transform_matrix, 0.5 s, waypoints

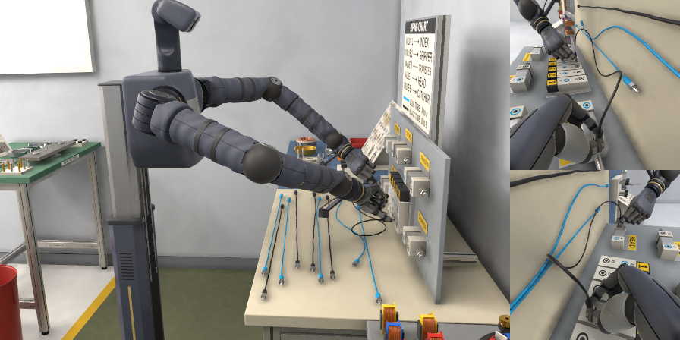R 688 -43 75, 77 -4 -63, 5 100 1, 0, tips 13 37 124, 17 57 126, 7 45 63, -10 43 56, -22 42 51. L 689 295 84, 77 -2 -64, 2 100 0, 0, tips 13 -36 124, 16 -57 126, 7 -45 63, -10 -43 56, -22 -42 51. Base. Camera 473 -1475 604, -12 96 -26, 99 11 -3
right matrix: -0.630 0.054 0.774 0.688 0.041 0.998 -0.037 -0.043 -0.775 0.008 -0.632 0.075; gripper: 0.000; thumb: 0.013 0.037 0.124; index: 0.017 0.057 0.126; middle: 0.007 0.045 0.063; ring: -0.010 0.043 0.056; little: -0.022 0.042 0.051
left matrix: -0.636 0.022 0.772 0.689 0.010 1.000 -0.020 0.295 -0.772 -0.005 -0.636 0.084; gripper: 0.000; thumb: 0.013 -0.036 0.124; index: 0.016 -0.057 0.126; middle: 0.007 -0.045 0.063; ring: -0.010 -0.043 0.056; little: -0.022 -0.042 0.051
base: 0.000 0.000 0.000

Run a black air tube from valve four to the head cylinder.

right matrix: -0.642 -0.068 0.764 0.685 -0.039 0.998 0.056 -0.044 -0.766 0.006 -0.643 0.074; gripper: 0.007; thumb: 0.014 0.031 0.124; index: 0.016 0.062 0.125; middle: 0.007 0.045 0.064; ring: -0.010 0.043 0.057; little: -0.021 0.042 0.051
left matrix: -0.641 0.081 0.763 0.689 0.048 0.997 -0.065 0.294 -0.766 -0.005 -0.643 0.083; gripper: 0.008; thumb: 0.013 -0.030 0.124; index: 0.015 -0.063 0.126; ring: -0.010 -0.043 0.057
base: 0.000 0.000 -0.001
